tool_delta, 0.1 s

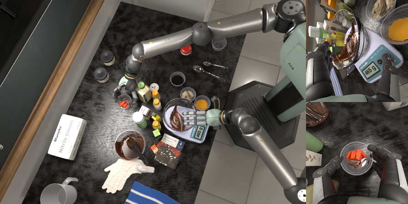R -268 1199 402, -34 73 -59, -87 -2 49, 69, tips 0 -46 145, 23 34 146, 0 41 147, -23 36 147. L 99 1141 284, -73 66 16, 68 70 20, 126, tips 0 75 145, 23 -74 147, 0 -74 147, -23 -74 147. Camera 1238, -9 95 31, 100 9 0

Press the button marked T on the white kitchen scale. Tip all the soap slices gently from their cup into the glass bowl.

R500500500500500500484t500509499i500497499m500489499r500495499 L501497497500500500500t500501500
